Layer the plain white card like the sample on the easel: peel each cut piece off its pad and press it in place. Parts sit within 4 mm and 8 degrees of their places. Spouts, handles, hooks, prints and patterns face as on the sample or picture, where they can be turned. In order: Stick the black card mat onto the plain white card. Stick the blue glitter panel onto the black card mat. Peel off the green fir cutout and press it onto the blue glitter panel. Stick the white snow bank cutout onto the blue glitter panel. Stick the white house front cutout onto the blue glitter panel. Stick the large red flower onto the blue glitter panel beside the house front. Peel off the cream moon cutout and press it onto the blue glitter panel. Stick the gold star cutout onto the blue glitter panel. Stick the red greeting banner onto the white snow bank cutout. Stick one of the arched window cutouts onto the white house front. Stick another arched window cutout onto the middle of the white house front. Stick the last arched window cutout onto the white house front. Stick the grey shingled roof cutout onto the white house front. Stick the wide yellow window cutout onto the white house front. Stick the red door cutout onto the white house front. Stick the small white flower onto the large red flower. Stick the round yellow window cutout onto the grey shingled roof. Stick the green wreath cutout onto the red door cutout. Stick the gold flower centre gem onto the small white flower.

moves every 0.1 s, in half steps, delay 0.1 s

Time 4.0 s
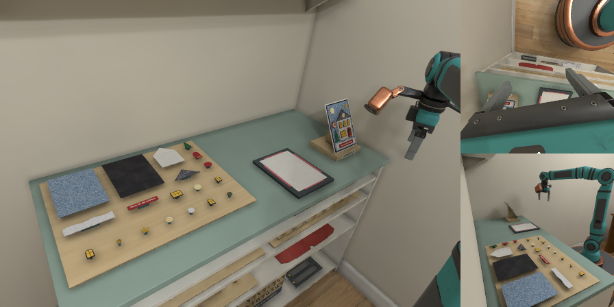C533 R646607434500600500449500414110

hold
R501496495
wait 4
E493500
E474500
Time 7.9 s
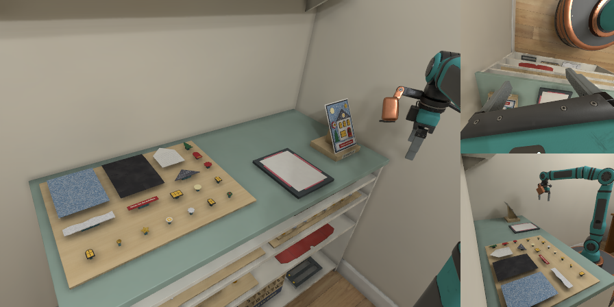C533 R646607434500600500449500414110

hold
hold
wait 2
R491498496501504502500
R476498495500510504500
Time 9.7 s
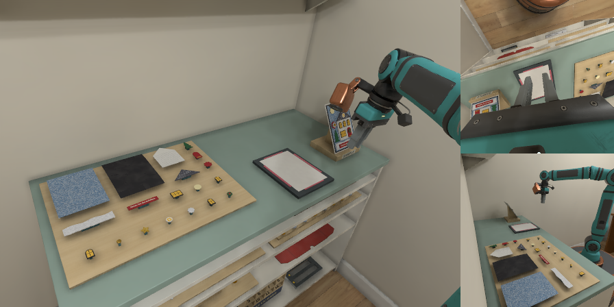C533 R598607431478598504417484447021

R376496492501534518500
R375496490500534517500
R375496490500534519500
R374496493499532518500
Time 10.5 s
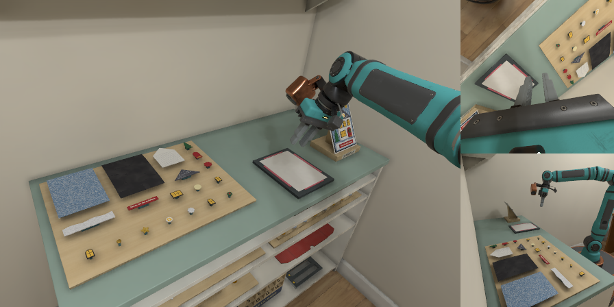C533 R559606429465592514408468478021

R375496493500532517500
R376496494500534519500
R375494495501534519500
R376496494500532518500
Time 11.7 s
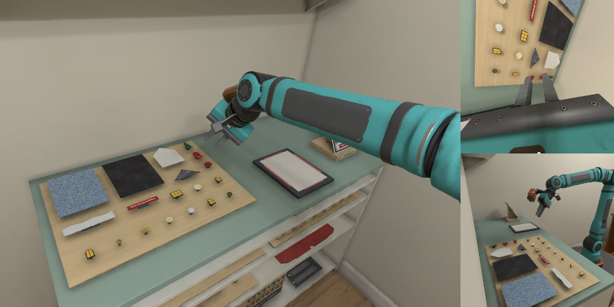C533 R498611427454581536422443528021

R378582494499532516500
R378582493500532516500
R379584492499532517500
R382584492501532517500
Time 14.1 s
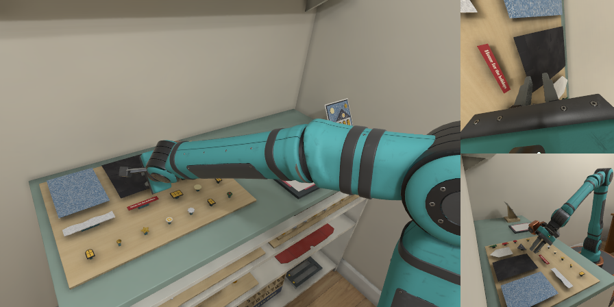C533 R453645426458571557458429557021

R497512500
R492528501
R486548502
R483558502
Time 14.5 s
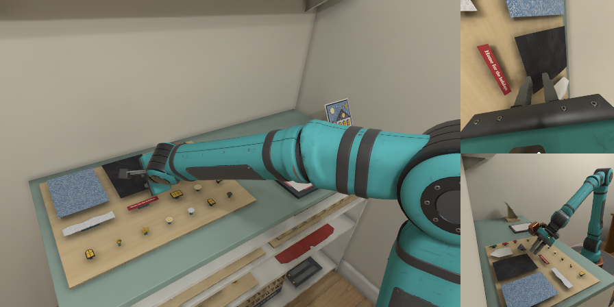C533 R452648426458571557458429557021

R486550502500498500500
R490538503
hold
hold
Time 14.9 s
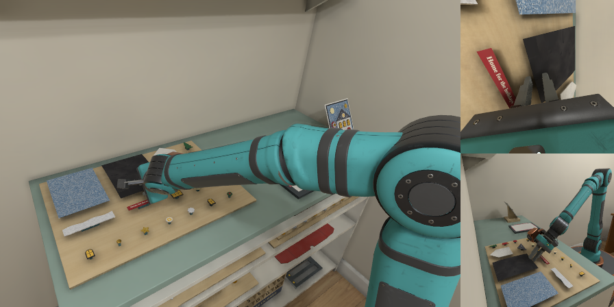C533 R450656427457571556457429556021

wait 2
R499500502
R498496503
R495496506
R494494508
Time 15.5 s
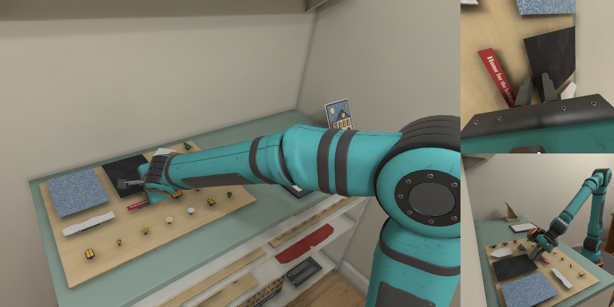C533 R450656427457571556457429556021

R494486508
R496478505
R498472503
R498472503
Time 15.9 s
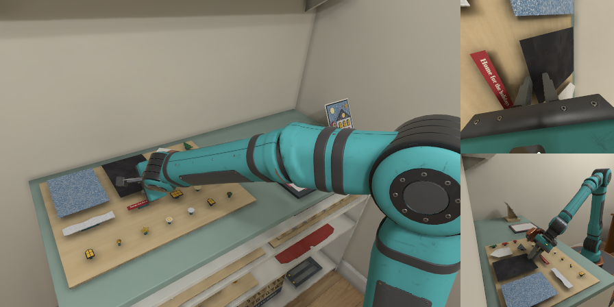C533 R449654428457571556457429556022

hold
R499488502
hold
hold
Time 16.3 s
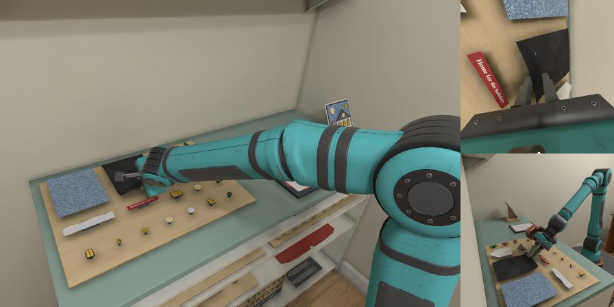C533 R448652428458571556457430556022

hold
R501496498500500500478
hold
hold
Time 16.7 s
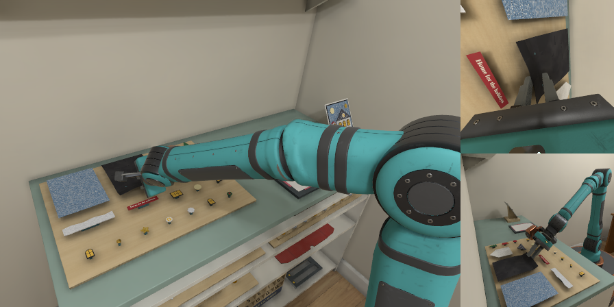C533 R448651428458571556457430557005

hold
R500498500
R498486503
R494470511
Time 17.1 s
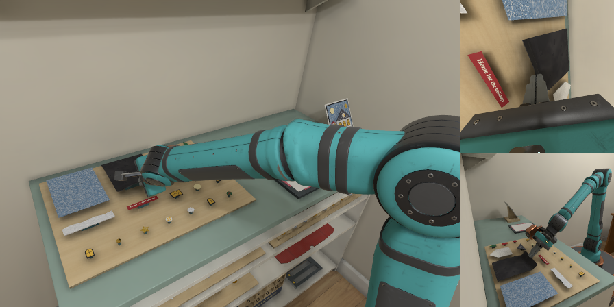C533 R448651429457571557457429556001

R487448520
R478428531
R470414542
R462404549
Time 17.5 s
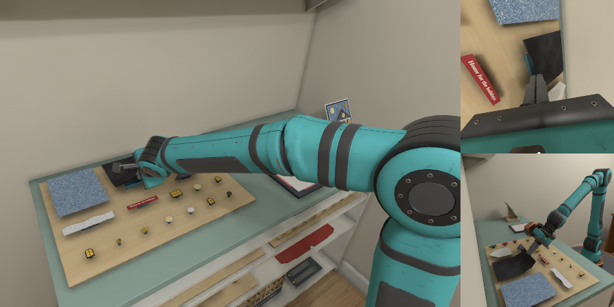C533 R446643432458571556457430557001

R459396554
R460390552
R467386546
R476384534
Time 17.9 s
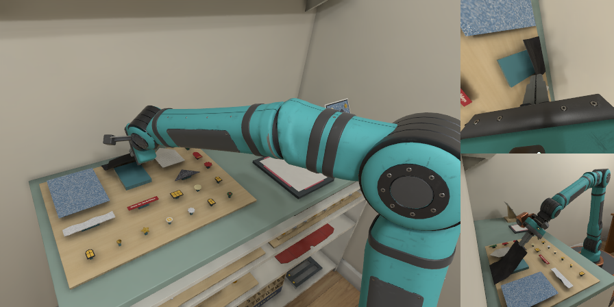C533 R439627441458571556457430557000

R487388517
R498402506
R513428500
R529454502
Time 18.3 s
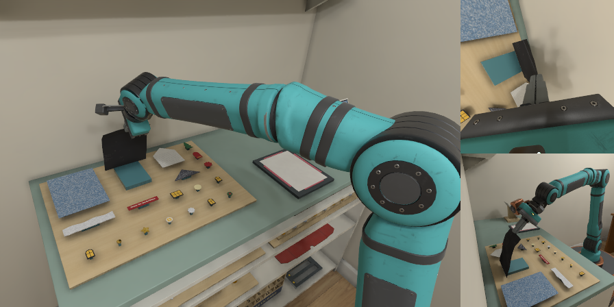C533 R437609444458571556457430557000

R553472510
R578482517
R605486525
R624492529
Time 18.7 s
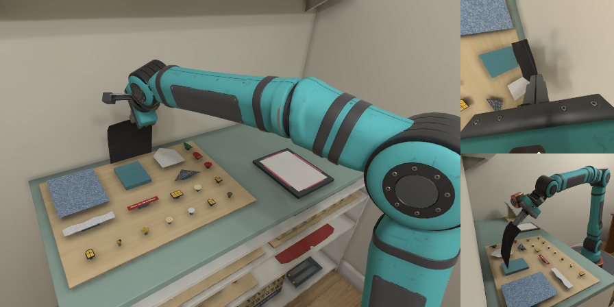C533 R446605446458571556457430557000

R634496532
R637498532
R637496531
R636496532
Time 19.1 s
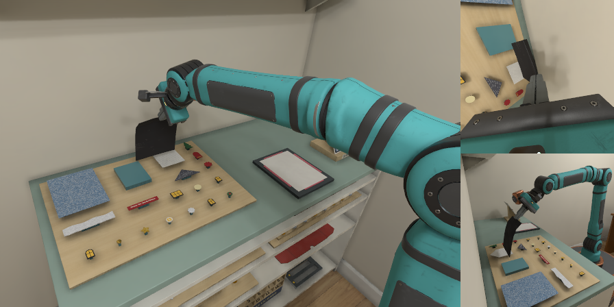C533 R464604451457571556457429556000

R638496533
R639496532
R639498532
R637498531
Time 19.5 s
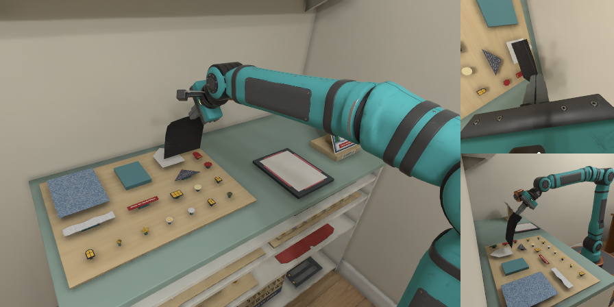C533 R489604457457571556457429556000

R636498532
R636496532
R639496532
R637496530
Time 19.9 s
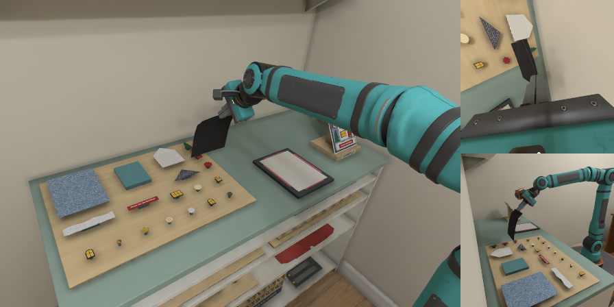C533 R512604463457571556457429556000

R636496532
R636498532
R636502532
R637504530
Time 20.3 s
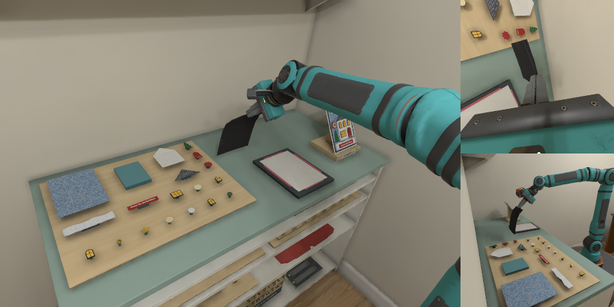C533 R534604468457571556457429556000

R637512530
R634518531
R624524528
R608524526
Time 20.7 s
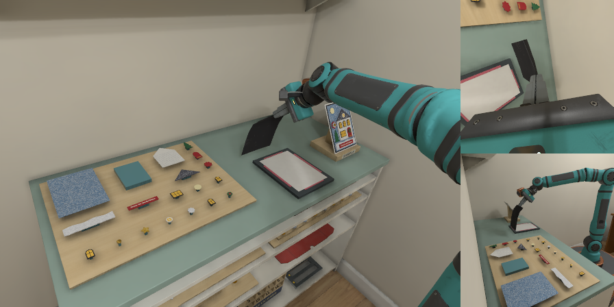C533 R554606473457571556457429556000

R581520518501502498500
R556514512
R532506504
R517500500
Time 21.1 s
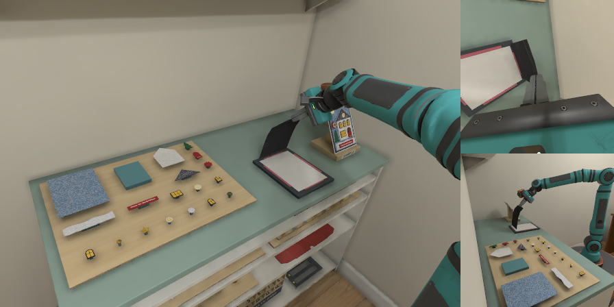C533 R570610477458571556457429556000

hold
hold
hold
hold
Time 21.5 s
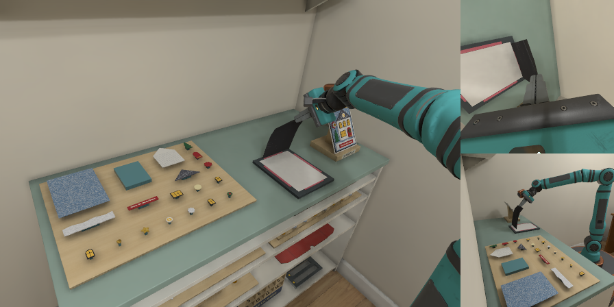C533 R571610478458571557457430557000

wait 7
R502514491
R508530483
R525540461
R541542441
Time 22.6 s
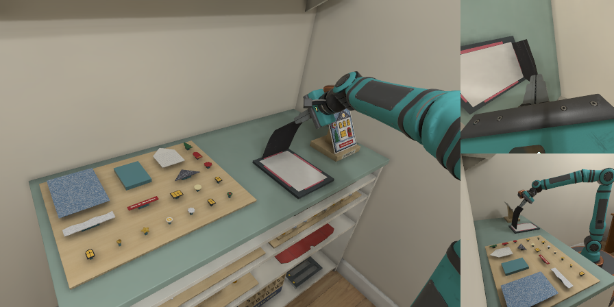C533 R571613476458571557457430557000

R550544430
R550550430
R545556439499500502500
R538558448
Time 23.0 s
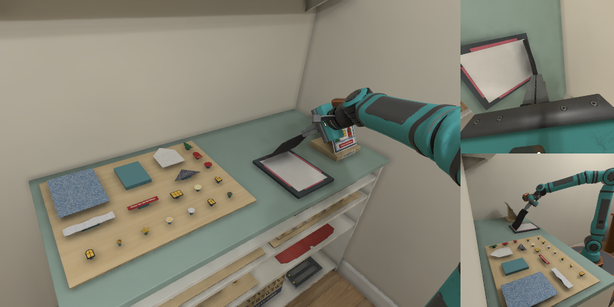C533 R579621466458571557457429556000

R530554458
R525550466
R517540473
R514532481
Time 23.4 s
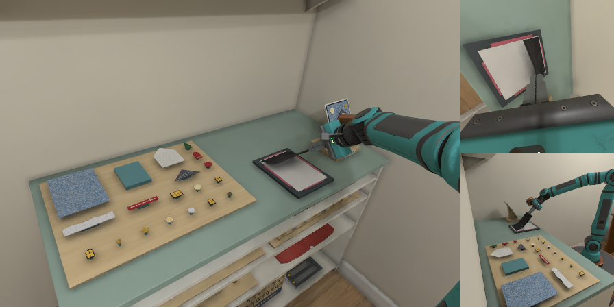C533 R583630460457571556458429557000

R509520487
R506510492
hold
hold
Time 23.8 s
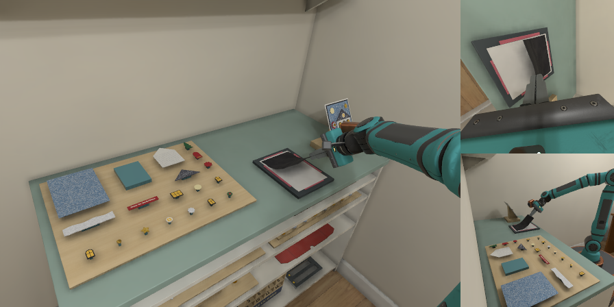C533 R585634458457571556458429557000

hold
R501504498
R501510498501500498500
R504516495
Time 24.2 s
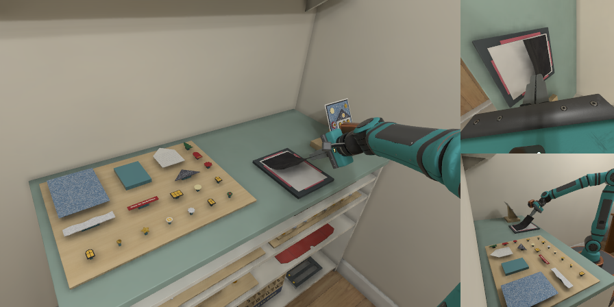C533 R585635458458571556458429557000

R504520491
R506526489
R509532489
R511546486
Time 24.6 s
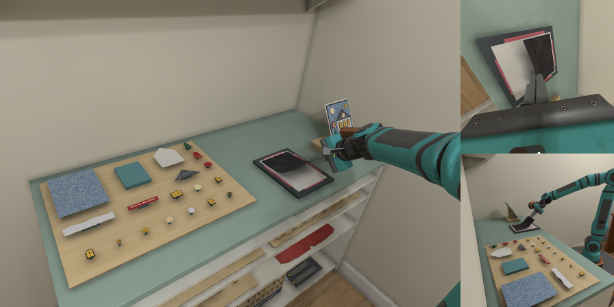C533 R586640456458571557457429557000

R513554483
R512552481
R509542485
R507528490
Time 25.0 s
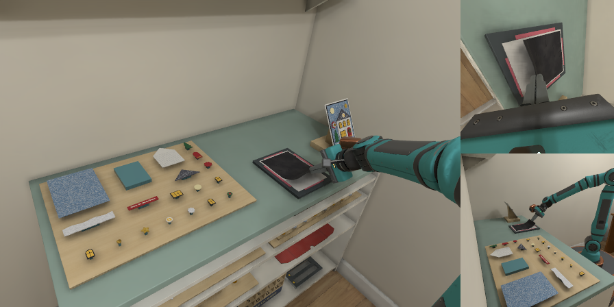C533 R588647454458571557457429557000

R505518494
hold
hold
R500498497
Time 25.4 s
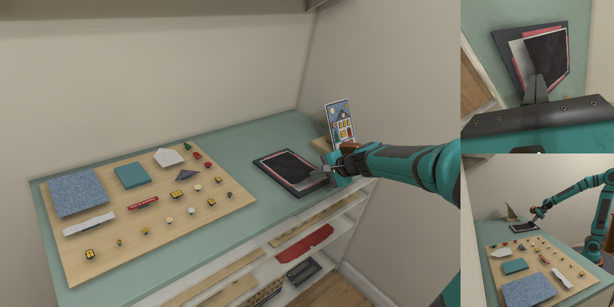C533 R589651454458571557457429557000

hold
hold
R501498498500500500513
hold
hold
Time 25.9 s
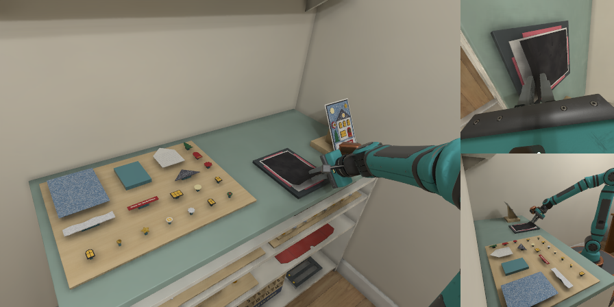C533 R589651453458571557457429557013

hold
R500500497
R501506496
R502514494
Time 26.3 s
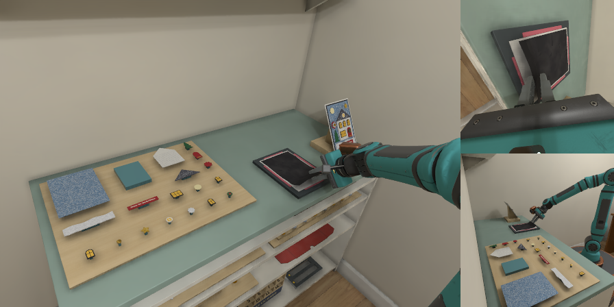C533 R589651453458571557457429557013

R505516491
R509514485
R517506475
R518494473500500500487
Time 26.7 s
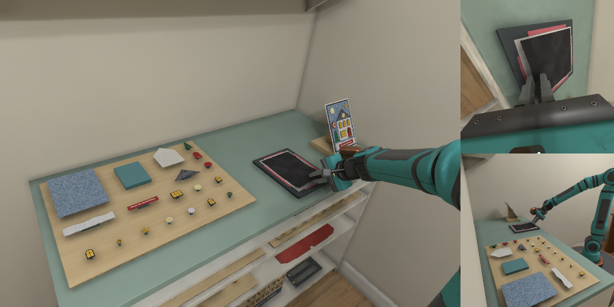C533 R590654452458571557457429557013

R513480483
R502476497
R490482513
R472494537
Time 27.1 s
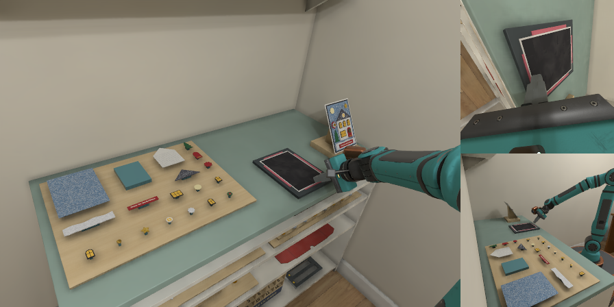C533 R591652450458571557457429557000

R453504562
R444508573
R451506564
R470508540
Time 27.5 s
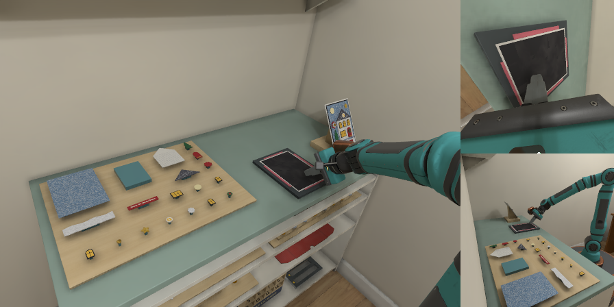C533 R584653460458571556457430557000

R485514519
R494520505
R498518499
R500512497
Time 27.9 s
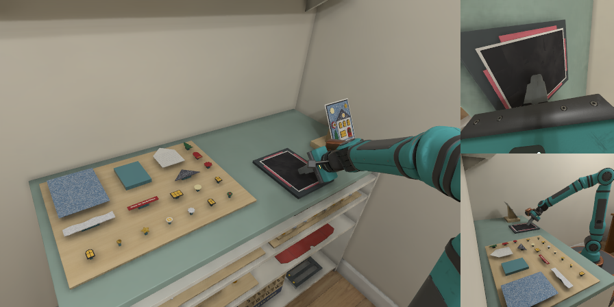C533 R581656464458571556457430557000

hold
hold
R501500498
hold
hold
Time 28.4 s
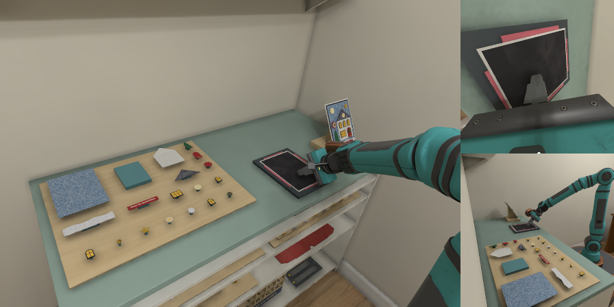C533 R581656463458571557457429557000

R501490498
R500478497
R489452494
R477432487500500500522
R450432477
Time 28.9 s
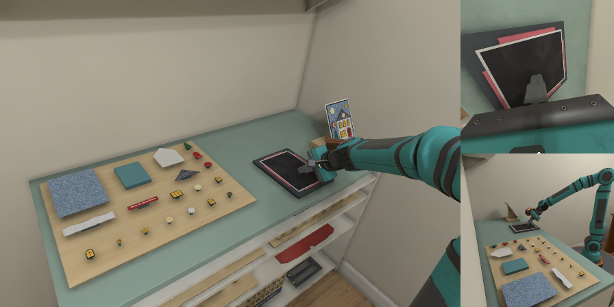C533 R579651463458571557458430557001

R426448469
R399470458
R381486452
R372492448
